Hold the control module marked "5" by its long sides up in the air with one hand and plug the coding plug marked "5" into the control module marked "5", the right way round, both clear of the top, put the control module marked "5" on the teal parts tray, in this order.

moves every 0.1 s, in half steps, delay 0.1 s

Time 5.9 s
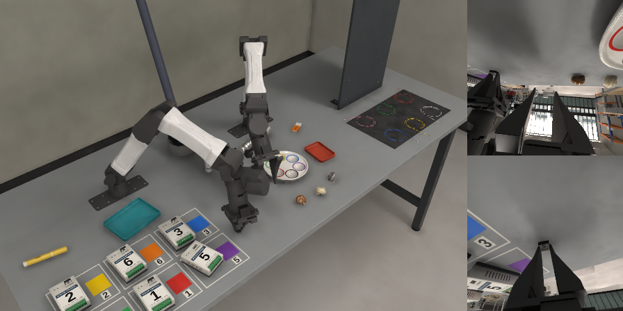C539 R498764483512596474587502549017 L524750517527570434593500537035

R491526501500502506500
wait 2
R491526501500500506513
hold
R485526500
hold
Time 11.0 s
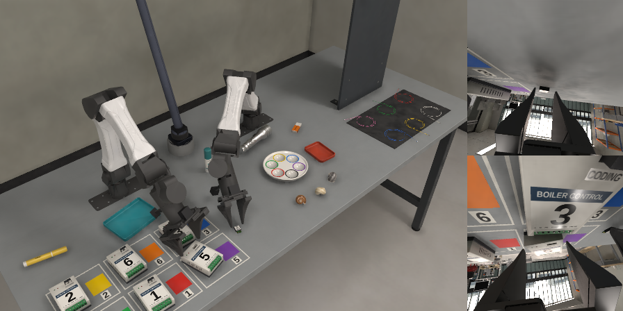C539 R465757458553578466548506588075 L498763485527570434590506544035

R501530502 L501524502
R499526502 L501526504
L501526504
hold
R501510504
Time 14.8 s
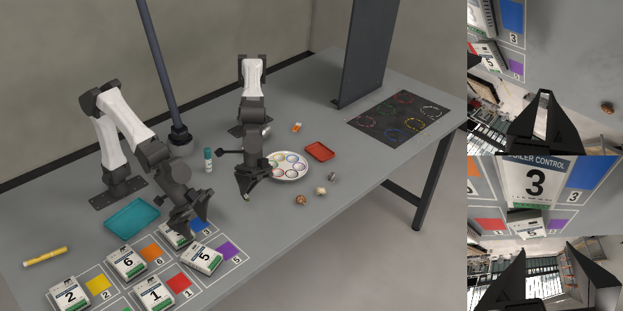C539 R469746462557575468542507591075 L504740497503589455567532567017

R473560471
R479552479503504503500
R487540488
R494528494
hold
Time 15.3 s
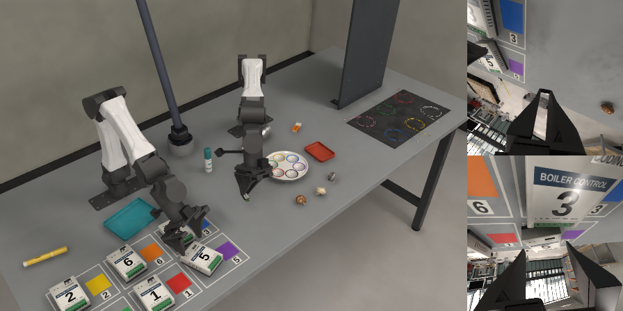C539 R466755457555577467545507589075 L504740497503589455567532567017

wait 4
R498502501501500498500
R498494501499500498500
R495498503497500497500
R493504504
R493522504500500500500
R494534500502500501500
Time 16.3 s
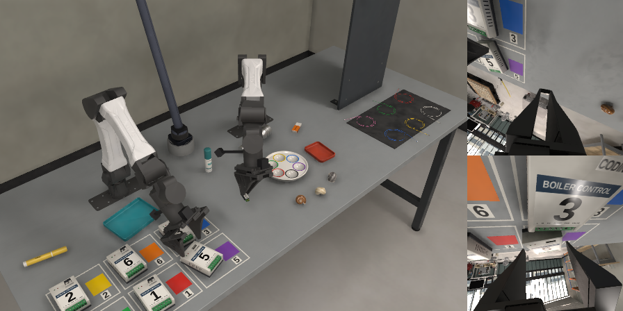C539 R465756458555577466545507589075 L504740497503589455567532567017

R496536499504500501500
R493538504505500504500
R494530506
R494518505
hold
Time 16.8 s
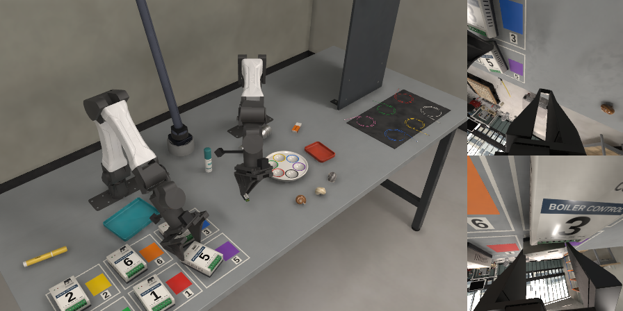C539 R465760457554577467545507589075 L504740497503589455567532567017

hold
hold
R498510501502498501483
hold
hold
hold
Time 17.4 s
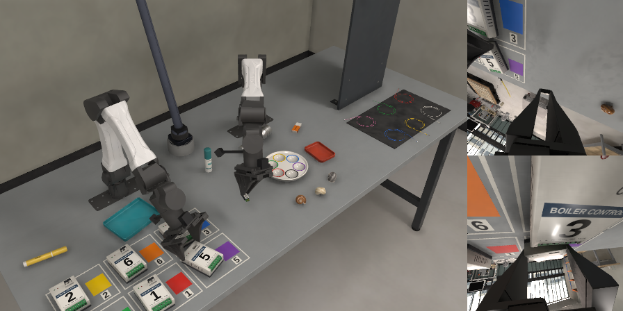C539 R465761457555577467545506589070 L504740497503589455567532567017

R502490499498500499500 L499500502503498503500
R511456493494500494500 L500502508507494511500
R514426488492500491500 L495498515513488519500
R515402484 L492494520517480526500
R522394490489496488500 L489490524522476532500
R526398504491492489500 L487488528523476534500
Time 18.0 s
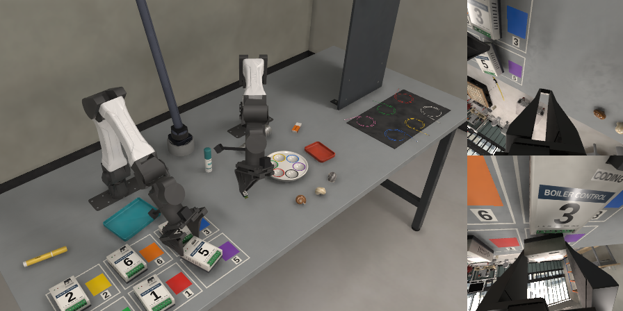C539 R465754458554578468545506589070 L503739500496592461558533574017

R529420528492486491500 L487486529522476536500
R537442557496478493500 L489484530522476536500
R541458577498472493500 L486480531522474536500
R543462584499468491500 L486470531521474536500
R538468587498468493500 L486464531521476536500
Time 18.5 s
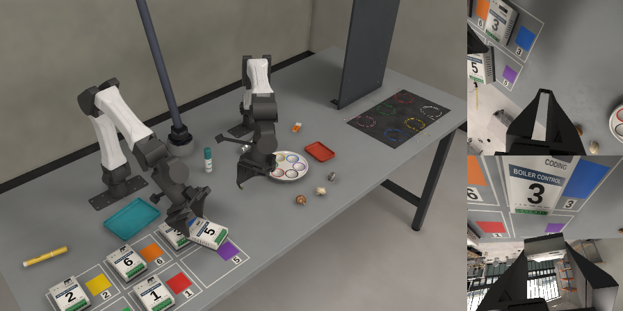C539 R470744468559576474534506594070 L500736507479594475536532588017

R530478593500466494500 L488458532519476535500
R525484597502466494500 L489456530516476536500
R518486598502466494500 L487458529516474536500
R518484600502468494500 L486462533518474537500
R518480600502468494500 L485466535521476536500
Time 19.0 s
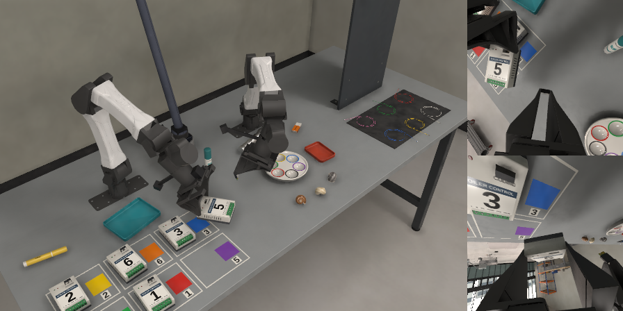C539 R474741487564576490512503599070 L498730513459589483513525596017

R522476599500470494500 L488468534521476536500
R528472594500472492500 L488470534522476536500
R531476591500474494500 L488470534521476536500
R531488585502476499500 L489470530519476535500
R528492573502480501500 L490472526516478530500
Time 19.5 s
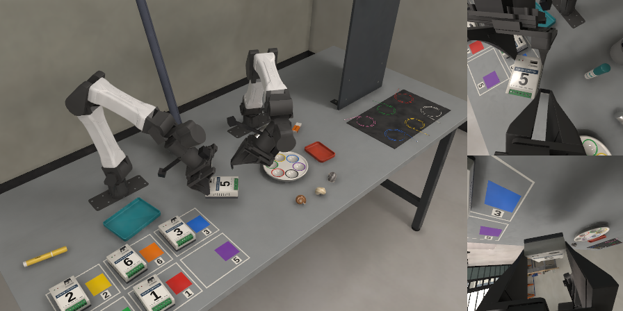C539 R478739507565576504491501600070 L495726519440579488492510599017

R529488555501484498500 L493476517512484522500
R529484534 L495480511506490514500
L498484506501494509500
hold
hold
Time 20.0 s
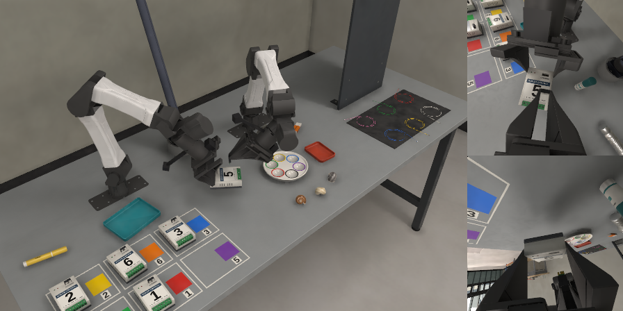C539 R481740517562577511482500598070 L494723522432572488483500598017

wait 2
L488500498501500504500
L475510492505502506500
L466516489508504507500
L454522486514504509500
L449526482516506509500
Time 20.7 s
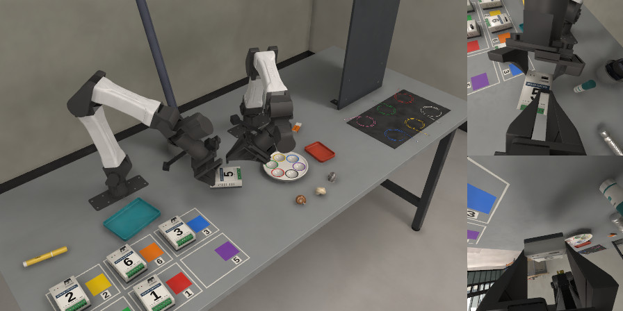C539 R481740517562577511482500598070 L490724522430571491484497599017

L449524482516504509500
L457522483512504508500
L467520486508502507500
L478516491
L485512495505500504500
